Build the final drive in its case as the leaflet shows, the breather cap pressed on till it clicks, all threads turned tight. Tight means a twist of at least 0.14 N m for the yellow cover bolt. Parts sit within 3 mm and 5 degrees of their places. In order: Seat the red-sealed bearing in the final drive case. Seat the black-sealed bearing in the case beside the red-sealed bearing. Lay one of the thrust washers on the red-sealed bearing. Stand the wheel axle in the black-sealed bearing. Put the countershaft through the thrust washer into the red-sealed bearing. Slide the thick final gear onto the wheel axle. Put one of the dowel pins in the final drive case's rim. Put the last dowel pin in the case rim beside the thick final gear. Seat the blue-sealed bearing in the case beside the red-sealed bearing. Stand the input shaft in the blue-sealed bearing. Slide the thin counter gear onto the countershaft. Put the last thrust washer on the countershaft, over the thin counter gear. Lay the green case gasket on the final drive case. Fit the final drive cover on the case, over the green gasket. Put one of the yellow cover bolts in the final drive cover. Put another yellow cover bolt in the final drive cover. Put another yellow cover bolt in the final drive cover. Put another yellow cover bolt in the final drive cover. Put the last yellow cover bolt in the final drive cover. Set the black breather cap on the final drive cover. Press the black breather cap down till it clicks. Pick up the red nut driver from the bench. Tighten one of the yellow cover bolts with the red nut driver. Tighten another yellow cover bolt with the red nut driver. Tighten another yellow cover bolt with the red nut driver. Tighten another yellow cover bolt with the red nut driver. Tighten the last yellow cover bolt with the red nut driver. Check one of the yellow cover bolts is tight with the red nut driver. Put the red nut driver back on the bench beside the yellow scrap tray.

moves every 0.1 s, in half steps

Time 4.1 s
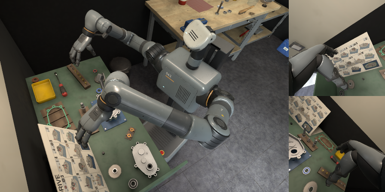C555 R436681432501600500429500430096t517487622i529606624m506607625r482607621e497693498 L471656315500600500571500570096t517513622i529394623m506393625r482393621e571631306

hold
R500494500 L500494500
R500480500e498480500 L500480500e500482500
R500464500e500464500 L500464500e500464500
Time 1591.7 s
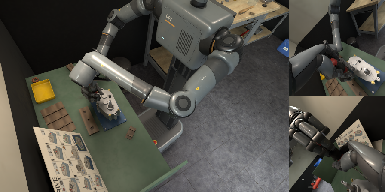C555 R464683373584500445445501416004t517536624i524557625m506557625r486557621e476654491 L458669376500600501520501402029t517476624i526430625m506430625r487460567e545627328

L502500500498458498500t500506500i501494500m500494500
L504500498500412498500
L504500498500394500500
L502498500500394502500i500499500
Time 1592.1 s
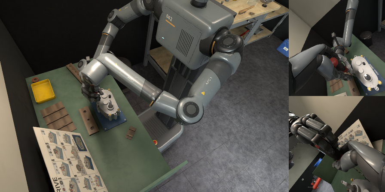C555 R464683373584500445445501416004t517536624i524557625m506557625r486557621e476654491 L459669376501600500566499425041t517482624i526425625m506424625r487460567e554629322

L500500504500396502500
L500500506500396502500e511540513
L498500504500394502500
L498500502500394502500t500498500i500502500m500502500
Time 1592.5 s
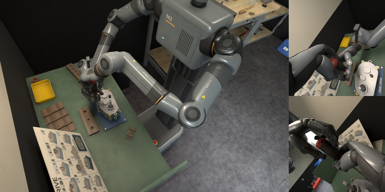C555 R464683373584500445445501416004t517536624i524557625m506557625r486557621e476654491 L459669376501600500600499493041t517482623i526424625m506424625r487460567e557636324

L500498502500428502500t500492500i499507500m500508500
Lt500499500i500502500m500502500
Lt500495499i500503499m500502499r500500499
L500500498498502500500t500498500i500504500m500503500
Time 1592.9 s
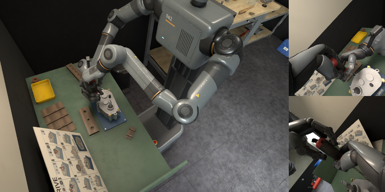C555 R464683373584500445445500416004t517536624i524557625m506557625r486557621e476654491 L459669376500600501597499525033t517478623i526428625m506428625r487460567e554639328

L500500498500504500500t500496500m500505500
L500500500500508500500
L502500500500538500500t500499500i500501500m500501500
L502500500500580500500t500494499i500503499m500503499r500500499
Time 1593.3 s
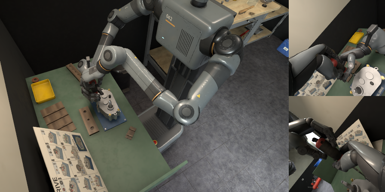C555 R464683373584500445445500416004t517536624i524557625m506557625r486557621e476654491 L459669377501600500599499511028t517476624i525432625m506432625r487460566e555638326

L502500498500602500500t500488497i500505498m500505498r500500497
L500500496502606500500t500487497i499507499m500507498
L498498498502604500500i500506499r500500497
L500500500502602500500t501491498i500505499m500505498r500500498
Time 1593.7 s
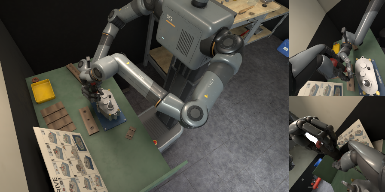C555 R464683372584501445445501416004t517536624i524557625m506557625r486557621e476654491 L459669376501600499579499439021t517471623i525435624m506433624r487460563e556630321

L500500502502602500500t500497499i500501499m500502499r500500499
L500502500502604500500t500501500i500498500m500499500r500500502
L500502500502576500500t500503500i500496500m500498500
L500500500502534498500t500504500i500496500m500497500
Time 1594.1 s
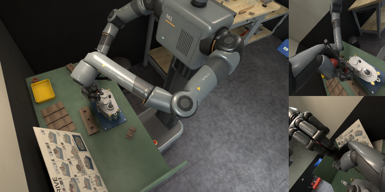C555 R464683373584500445445501416004t517536624i524557625m506557625r486557621e476654491 L459669376499600500522501402025t517473623i525433624m506431624r487460564e546625327

L500502500500476498500t500505500i500495500m500496500
L502500500498422498500t500507501i501493501m500494500r500500501
L504500498500398500500t500507501r500500502
L506500502500394502500e554542478
